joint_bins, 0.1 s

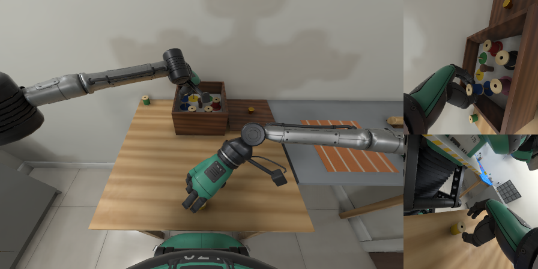R joints 79 49 -96 124 114 -51 -79, 253 2 71, -3 27 -96, -68 70 22, 45, tips 15 17 124, 24 77 125, 6 77 125, -10 40 66, -21 39 60. L joints 89 29 -91 90 42 -65 27, 623 65 132, 27 39 -88, -81 59 1, 24, tips 15 -28 124, 24 -67 125, 6 -68 125, -10 -43 56, -22 -42 51. Torso joints 254. Base. Head 0 45. Camera 129 0 501, 62 0 -78, 0 -100 0

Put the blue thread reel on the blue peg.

126 126 125 124 127 130 125 120 128 128 128 128 128 128 128 128 128 128 128 128 128 128 128 127 128 128 127 127 129 128 24 128 128 128 128 128 128 128 128 128 128 128 128 128 128 128 128 128 128 128 128 128
